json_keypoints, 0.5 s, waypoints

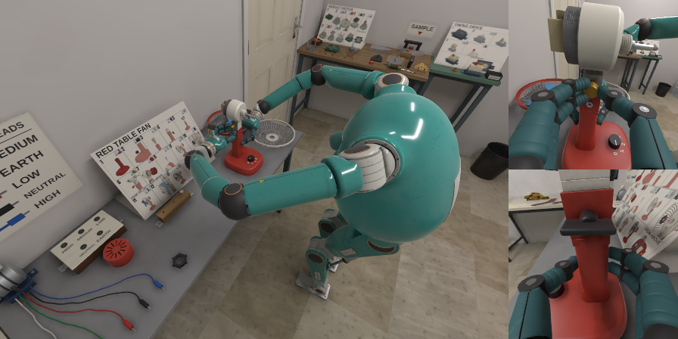R 575 41 111, 0 97 -26, 100 0 -1, 33, tips 0 -25 145, 12 25 146, -12 25 146. L 571 97 213, 5 -100 -5, -100 -5 6, 8, tips 0 13 145, 12 -12 146, -12 -12 147. Base. Camera 89 746 796, 34 -61 -71, -86 -51 2
{"right": {"points": [574.6, -74.5, 142.2, 548.1, 41.5, 111.3, 601.3, 41.3, 110.9], "thumb": [0.0, -25.4, 145.1], "index": [11.5, 24.5, 146.0], "middle": [-11.5, 25.2, 146.3]}, "left": {"points": [565.1, 216.6, 218.3, 557.0, 96.1, 213.5, 585.1, 97.6, 211.9], "thumb": [0.0, 13.1, 145.4], "index": [11.5, -11.8, 146.2], "middle": [-11.5, -12.5, 147.2]}, "base": [0.0, 0.0, 0.000]}

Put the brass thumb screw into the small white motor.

{"right": {"points": [576.4, -75.1, 141.7, 556.5, 41.0, 111.7, 594.7, 41.2, 111.4], "thumb": [0.0, -3.7, 137.3], "index": [11.5, 8.9, 141.3], "middle": [-11.5, 8.2, 141.3]}, "left": {"points": [562.2, 216.5, 210.8, 563.4, 96.4, 202.3, 578.8, 97.3, 215.0], "thumb": [0.0, -0.3, 140.0], "index": [11.5, -2.5, 142.4], "middle": [-11.5, 0.0, 142.3]}}
